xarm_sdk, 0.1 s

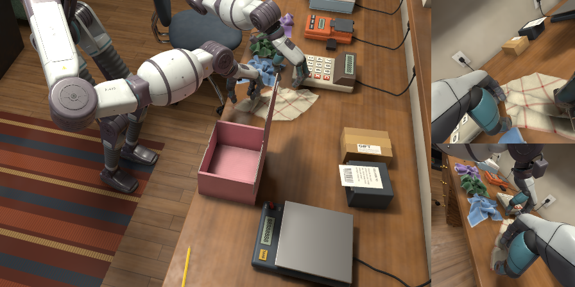R 646 -19 799, 1 1 -100, 62 79 1, 46, tips 21 24 153, 30 91 155, 5 91 155. L 763 133 800, 2 0 -100, -100 4 -2, 46, tips 21 -25 153, 30 -91 154, 6 -91 154. Base. Camera 1004 -1024 1743, -28 60 -75, 91 42 0
right.set_servo_cartesian([646.1, -18.9, 799.0, 179.3, 0.1, 141.9])
right.set_gripper_position(332)
right.move_thumb(21.2, 24.2, 153.2)
right.move_index(30.0, 91.1, 154.8)
right.move_middle(5.4, 91.1, 154.7)
left.set_servo_cartesian([763.0, 133.0, 800.5, -178.9, 0.1, -92.3])
left.set_gripper_position(328)
left.move_thumb(21.1, -24.6, 152.8)
left.move_index(30.2, -90.6, 154.1)
left.move_middle(6.0, -91.3, 154.3)
base.move(0.0, 0.0, 0.0)

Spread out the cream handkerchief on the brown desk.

right.set_servo_cartesian([645.6, -16.8, 798.0, 179.2, 0.0, 142.7])
right.set_gripper_position(333)
right.move_thumb(21.4, 24.3, 153.3)
right.move_index(30.0, 90.9, 154.8)
right.move_middle(5.3, 91.1, 155.0)
left.set_servo_cartesian([765.4, 134.2, 798.9, -178.9, 0.0, -92.6])
left.move_thumb(21.3, -24.3, 152.8)
left.move_index(30.2, -90.7, 154.1)
left.move_middle(6.2, -91.5, 154.4)
base.move(0.0, -0.1, 0.0)
